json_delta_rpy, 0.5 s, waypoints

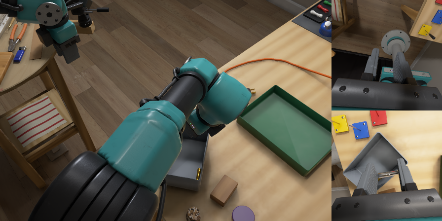R 706 -57 139, 0 42 -91, 100 -3 -2, 40. L 572 278 263, 0 0 -100, 0 -100 0, 30. Camera 362 -369 810, 38 47 -79, 73 -68 -6

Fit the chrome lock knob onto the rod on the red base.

{"right": {"position": {"x": 23.4, "y": 32.7, "z": 17.4}, "rotation": {"roll": 16.4, "pitch": 19.1, "yaw": -20.4}, "grip": 0.35}, "left": {"position": {"x": 57.0, "y": -31.1, "z": -25.3}, "rotation": {"roll": -7.7, "pitch": 3.7, "yaw": 24.6}}}
